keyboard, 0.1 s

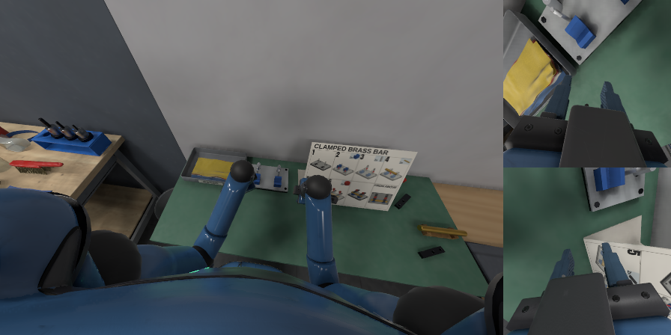R 211 657 326, 5 93 35, 17 -36 92, 46. L -22 656 378, 3 94 33, 41 29 -86, 48. Base. Head 9 54. Camera 1621, 0 81 58, 100 0 0

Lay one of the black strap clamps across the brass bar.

R> q2 l1 L> a2 f1 s4 i1 e2 z3
